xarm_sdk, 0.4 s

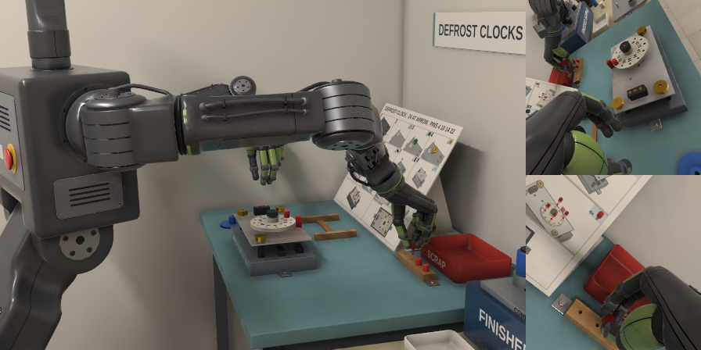R 645 -216 54, 3 0 -100, 96 -29 3, 2, tips 15 39 124, 25 56 125, 6 55 124, -10 43 56, -22 42 51. L 559 194 126, 0 0 -100, 8 100 0, 35, tips 15 -22 125, 24 -72 125, 7 -72 125, -10 -40 66, -21 -39 60. Base. Camera -305 -1091 514, 54 80 -24, 82 -57 -3
right.set_servo_cartesian([645.4, -216.2, 54.2, 178.4, -0.5, 73.4])
right.set_gripper_position(20)
right.move_thumb(14.9, 38.5, 123.9)
right.move_index(24.6, 56.3, 125.2)
right.move_middle(6.3, 55.2, 124.3)
right.move_ring(-10.1, 42.6, 55.7)
right.move_little(-22.0, 42.0, 50.8)
left.set_servo_cartesian([559.0, 193.6, 125.8, -179.8, 0.2, 175.6])
left.set_gripper_position(313)
left.move_thumb(15.2, -21.7, 124.6)
left.move_index(23.6, -72.0, 125.4)
left.move_middle(6.7, -72.1, 125.4)
left.move_ring(-9.6, -40.5, 66.2)
left.move_little(-21.3, -39.1, 59.5)
base.move(0.0, 0.0, 0.0)

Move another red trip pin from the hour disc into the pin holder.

right.set_servo_cartesian([642.9, -216.8, 45.2, 176.5, -1.4, 73.4])
right.set_gripper_position(0)
right.move_thumb(16.0, 49.2, 120.7)
right.move_index(22.5, 48.4, 122.2)
right.move_middle(6.0, 51.6, 122.7)
right.move_ring(-10.3, 42.8, 55.4)
right.move_little(-21.6, 42.0, 50.8)
left.set_servo_cartesian([558.9, 193.6, 125.8, -179.8, 0.2, 175.6])
left.set_gripper_position(316)
left.move_thumb(15.3, -21.4, 124.7)
left.move_index(23.6, -71.6, 125.9)
left.move_middle(6.8, -72.3, 125.4)
left.move_ring(-9.7, -40.7, 66.2)
left.move_little(-21.0, -39.1, 59.4)
